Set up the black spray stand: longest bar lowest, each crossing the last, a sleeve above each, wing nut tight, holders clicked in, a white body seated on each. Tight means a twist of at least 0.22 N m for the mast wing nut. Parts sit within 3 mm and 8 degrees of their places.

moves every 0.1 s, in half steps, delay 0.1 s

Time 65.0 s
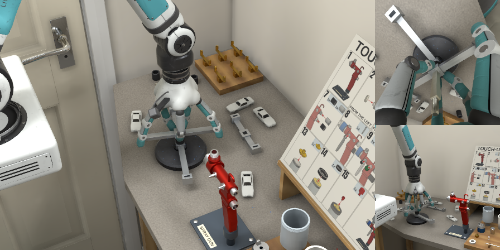C541 R484739520498600497487503599026t500478647i590471645m512517646r488517646l411471645e437590498

Ri502500499m502503500r497503500l498500499
Rt500498500i511496494r498503500l489496494
Ri516495491m500502501l484495491
Rt500499500i513496492m501501501l487495492
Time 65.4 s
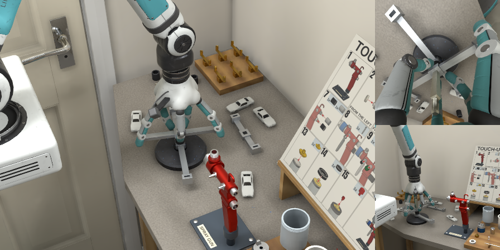C541 R484739520498600497487503599033t500475647i599468640m514519646r485520646l401468640e437590498

Ri512496491l488496491
R498488498i508497493m501501500l491497493
R498476498i506498494l493498494
R498458498i503499497
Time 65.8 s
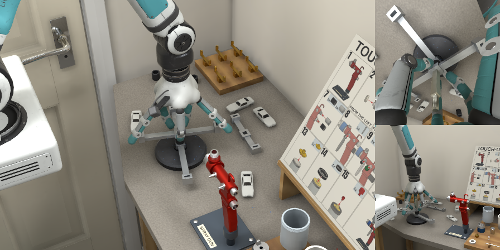C541 R484737520498600497487503599035t500474647i610464631m515521647r485520646l389464630e435589497

R500438498i502499498
R500414498l498499498
R500398498l497499497
R498392504
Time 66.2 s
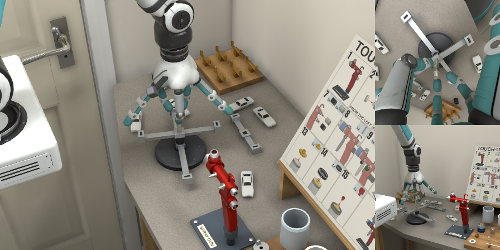C541 R484719520499600497487503599035t500474647i612463629m515521646r485520646l388464630e422582490

R495400516500498502500l499500499
R487446553500494502500l499500499
R481498587500492500500
R480536601502490500500l498499498
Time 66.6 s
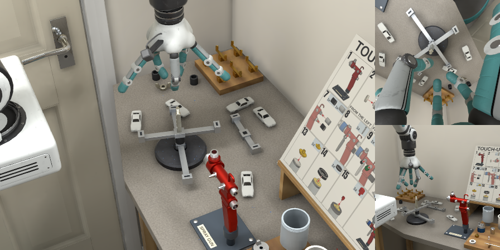C541 R481707531499600497483503599035t500474647i612463629m515521646r485520646l389464631e416581490

R480552601502488500500
R477558597502488500500
R477556595504488500500l499500499
R477556595504488500500
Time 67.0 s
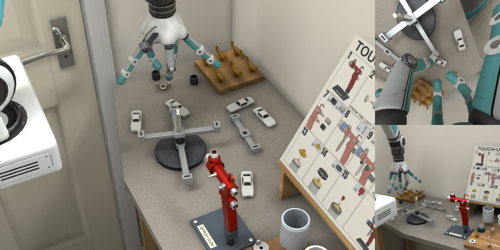C541 R477719554499600498475502597035t500474647i612463629m515521646r485520646l387463629e424586504

R477556595504488500500
R477558597504488500500
R477558595504488500500l498499498
R479556593504488498500
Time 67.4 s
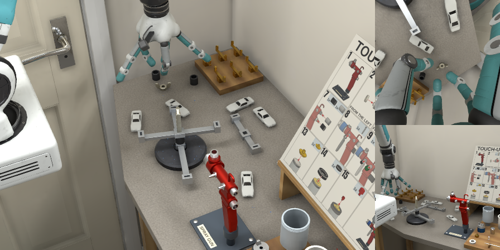C541 R472731575499600499466501594035t500474647i612463629m515521646r485520646l389464631e429596520

R479550589502490498500
R482544575502494500500
R487536557502496500500
R492526533
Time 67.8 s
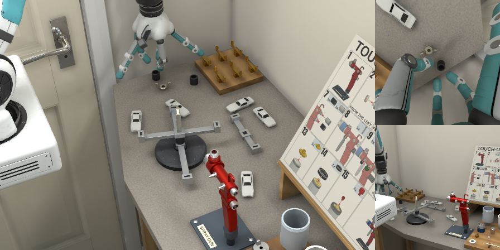C541 R469742592500600499461501592035t500474647i612463629m515521646r485520646l387463629e430606532

R495516514
R496506504
R498500500502500500500
R500498498
